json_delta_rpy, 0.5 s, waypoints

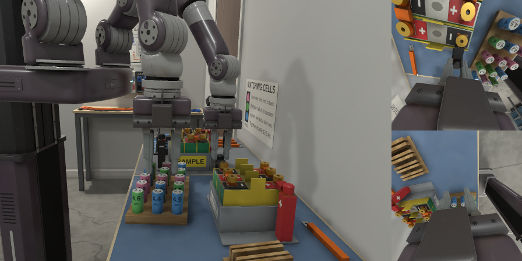R 322 -340 178, 0 0 -100, -99 -16 0, 35. L 436 -96 130, 0 0 -100, -99 -15 0, 21. Base. Camera 404 -817 349, -5 98 -21, 100 6 3

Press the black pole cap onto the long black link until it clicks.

{"right": {"position": {"x": 0.1, "y": -0.1, "z": -0.3}, "rotation": {"roll": -0.4, "pitch": -0.2, "yaw": 0.0}}, "left": {"position": {"x": 0.0, "y": -0.2, "z": 3.1}, "rotation": {"roll": 0.3, "pitch": 0.4, "yaw": 0.5}, "grip": 0.39}, "base": {"forward": -0.3, "left": 0.0, "turn_left": 0.0}}
